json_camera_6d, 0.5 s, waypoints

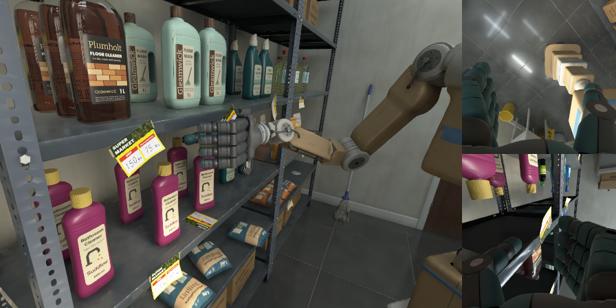R -78 -29 598, -84 15 -52, 54 22 -81, 62, tips 0 -45 180, 43 43 183, 14 43 183, -14 43 183, -43 43 183. L 477 -60 66, -4 95 31, -24 -31 92, 156, tips 0 97 180, 43 -93 183, 14 -93 183, -14 -93 183, -43 -93 183. Camera 499, 4 -95 -31
{"right": {"position": [-0.078, -0.029, 0.598], "rotation": [0.006, 0.966, 0.260, 0.542, 0.216, -0.812], "gripper": 0.062, "thumb": [0.000, -0.045, 0.180], "index": [0.043, 0.043, 0.183], "middle": [0.014, 0.043, 0.183], "ring": [-0.014, 0.043, 0.183], "little": [-0.043, 0.043, 0.183]}, "left": {"position": [0.477, -0.060, 0.066], "rotation": [-0.970, 0.037, -0.241, -0.240, -0.314, 0.918], "gripper": 0.156, "thumb": [0.000, 0.097, 0.180], "index": [0.043, -0.093, 0.183], "middle": [0.014, -0.093, 0.183], "ring": [-0.014, -0.093, 0.183], "little": [-0.043, -0.093, 0.183]}}

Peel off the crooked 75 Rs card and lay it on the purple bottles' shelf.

{"right": {"position": [-0.094, -0.028, 0.590], "rotation": [0.005, 0.965, 0.260, 0.542, 0.216, -0.812], "gripper": 0.053, "thumb": [0.000, -0.040, 0.180], "index": [0.043, 0.038, 0.183], "middle": [0.014, 0.038, 0.183], "ring": [-0.014, 0.038, 0.183], "little": [-0.043, 0.038, 0.183]}, "left": {"position": [0.478, -0.060, 0.067], "rotation": [-0.970, 0.036, -0.242, -0.240, -0.314, 0.918], "gripper": 0.156, "thumb": [0.000, 0.097, 0.180], "index": [0.043, -0.093, 0.183], "middle": [0.014, -0.093, 0.183], "ring": [-0.014, -0.093, 0.183], "little": [-0.043, -0.093, 0.183]}}
